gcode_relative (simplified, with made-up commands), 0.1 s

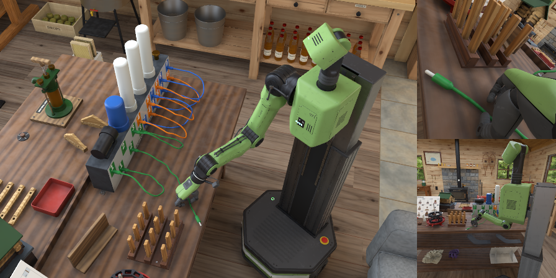R 514 -242 797, 1 2 -100, 95 -30 0, 11, tips 17 28 107, 18 66 108, 6 43 73, -10 40 66. Base. Camera 1105 500 2345, -45 -46 -76, -72 69 0

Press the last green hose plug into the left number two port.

G91 G1 X1.9 Y6.1 Z0.4 A0.4 B-0.3 C0.5 S11.5
